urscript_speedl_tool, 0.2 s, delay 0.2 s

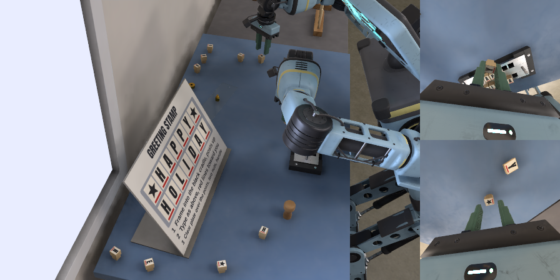R 232 969 1534, 0 100 0, -63 0 78, 35. L 275 940 1092, 0 100 0, 80 0 60, 21. Base. Camera 1033, 2 69 72, 100 -2 0

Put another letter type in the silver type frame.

speedl(in_tool([0.000, 0.000, 0.000, 0.00, 0.00, 0.00]), a=5) # right
rq_move(173) # right
speedl(in_tool([-0.002, 0.105, 0.007, 0.00, 0.00, 1.50]), a=5) # left
rq_move(232) # left
set_base([0.000, 0.000, 0.00])
